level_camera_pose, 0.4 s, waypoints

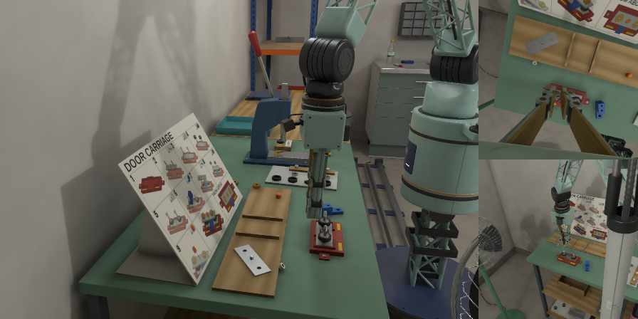R 173 429 791, -1 100 -1, 8 1 100, 13. Base. Camera 1338, 0 36 93, 100 1 0
R543607448499600499508501600013 B500500500

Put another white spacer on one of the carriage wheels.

R549611447500600500520500598008
